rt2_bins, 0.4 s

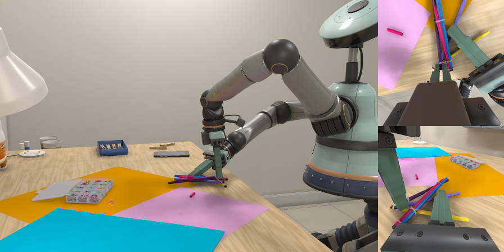R 431 365 21, 24 90 -35, 96 -26 -2, 0. L 347 350 37, -10 -6 -99, 56 -83 0, 7. Camera -229 1531 417, 49 -85 -17, -87 -50 0

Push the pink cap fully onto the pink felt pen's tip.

0 128 128 129 128 128 128 255 127 128 130 124 132 128 255
